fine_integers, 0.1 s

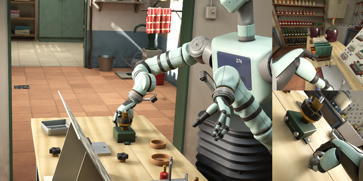R 489 -212 14, 1 1 -100, 100 -5 1, 20, tips 13 21 105, 18 53 105, 3 53 105. L 574 375 191, 71 -7 -70, -10 -100 0, 81, tips 13 10 103, 18 -89 104, 3 -90 105. Base. Camera 1382 1291 571, -52 -83 -23, -85 52 5
48895,-21242,1353,-22727,-21675,-172,1986,1251,2078,10489,1824,5333,10546,300,5314,10519,57395,37474,19141,28601,-1414,11944,8060,1273,1035,10331,1781,-8903,10426,343,-8953,10525,0,0,0

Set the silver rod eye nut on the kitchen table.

48896,-21247,2291,-22726,-21676,-179,2346,1253,1944,10494,1824,5473,10557,300,5614,10519,57379,37451,19173,28591,-1409,11943,8060,1268,1024,10334,1784,-8896,10429,340,-8945,10527,6,-9,0
